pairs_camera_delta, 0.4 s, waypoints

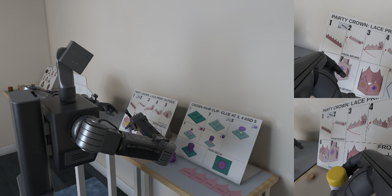R -103 165 1479, -63 48 62, 59 -23 77, 30, tips 13 17 104, 18 59 105, 3 60 105, -10 55 102, -23 56 92. L -200 96 1583, 74 64 -18, -42 24 -87, 21, tips 12 -16 105, 13 -62 106, 5 -36 62, -8 -34 55, -18 -33 50. Base. Camera 662, -2 -97 -26

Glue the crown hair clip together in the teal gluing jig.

R: position x=+12 y=-34 z=-14 rotation rx=+0.0 ry=+0.1 rz=-0.1 grip=-15 thumb thumb_x=+1 thumb_y=+12 thumb_z=-2 index index_x=+0 index_y=-8 index_z=-2 middle middle_x=+1 middle_y=-3 middle_z=-1 ring ring_x=+0 ring_y=-1 ring_z=+0 little little_x=+0 little_y=+0 little_z=+0 | L: position x=+0 y=+0 z=+0 grip=-1 thumb thumb_x=+0 thumb_y=+0 thumb_z=+0 index index_x=+0 index_y=+0 index_z=+0 middle middle_x=+0 middle_y=+0 middle_z=-1 ring ring_x=+0 ring_y=+0 ring_z=+0 little little_x=+0 little_y=+0 little_z=+0 | base forward=+0 left=+0 turn_left=+0.0
